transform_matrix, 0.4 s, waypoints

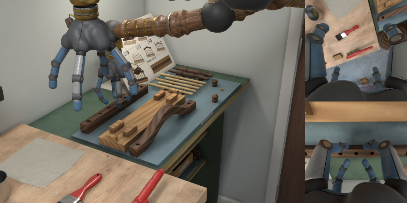R 838 -116 66, 0 0 -100, 91 41 0, 68, tips 0 -44 179, 44 0 179, 0 44 179, -43 0 179. L 747 382 350, 0 0 -100, 0 -100 0, 195, tips 0 110 179, 110 0 179, 0 -110 179, -110 0 179. Base. Camera 399 1294 777, 18 -88 -44, -98 -20 -1
right matrix: -0.413 0.911 -0.004 0.838 0.911 0.413 -0.001 -0.116 0.001 -0.004 -1.000 0.066; gripper: 0.068; thumb: 0.000 -0.044 0.179; index: 0.044 0.000 0.179; middle: 0.000 0.044 0.179; ring: -0.043 0.000 0.179
left matrix: 1.000 0.000 -0.002 0.747 0.000 -1.000 -0.001 0.382 -0.002 0.001 -1.000 0.350; gripper: 0.195; thumb: 0.000 0.110 0.179; index: 0.110 0.000 0.179; middle: 0.000 -0.110 0.179; ring: -0.110 0.000 0.179
base: 0.000 0.000 0.000

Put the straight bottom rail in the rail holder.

right matrix: -0.413 0.911 0.000 0.837 0.911 0.413 0.001 -0.116 0.001 0.001 -1.000 0.048; index: 0.043 0.000 0.179; middle: -0.001 0.043 0.179
left matrix: 1.000 0.000 -0.003 0.746 0.000 -1.000 0.000 0.382 -0.003 0.000 -1.000 0.350
